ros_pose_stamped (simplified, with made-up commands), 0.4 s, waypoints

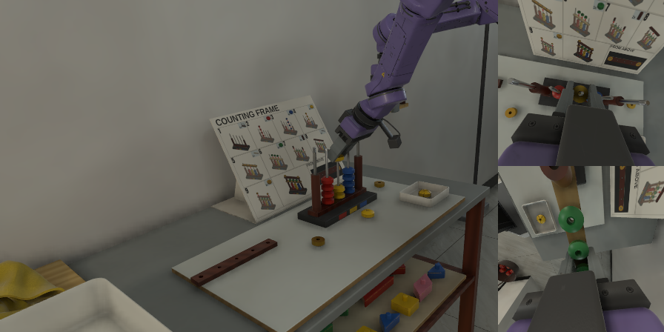R 561 -206 239, 0 0 -100, 99 -15 0, 27. L 601 41 163, 64 -9 -77, -14 -99 0, 29. Base. Camera 106 978 466, 62 -73 -29, -78 -62 -8
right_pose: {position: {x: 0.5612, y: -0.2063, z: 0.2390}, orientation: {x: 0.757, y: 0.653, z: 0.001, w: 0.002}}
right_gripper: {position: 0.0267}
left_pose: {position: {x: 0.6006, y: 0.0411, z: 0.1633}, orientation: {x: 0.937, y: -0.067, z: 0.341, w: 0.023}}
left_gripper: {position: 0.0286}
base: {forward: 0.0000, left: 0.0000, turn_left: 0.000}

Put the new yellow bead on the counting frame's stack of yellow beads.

right_pose: {position: {x: 0.5615, y: -0.2063, z: 0.2390}, orientation: {x: 0.757, y: 0.653, z: 0.001, w: 0.002}}
right_gripper: {position: 0.0000}
left_pose: {position: {x: 0.6011, y: 0.0411, z: 0.0988}, orientation: {x: 0.937, y: -0.066, z: 0.342, w: 0.023}}
left_gripper: {position: 0.0000}
base: {forward: 0.0002, left: 0.0000, turn_left: 0.000}
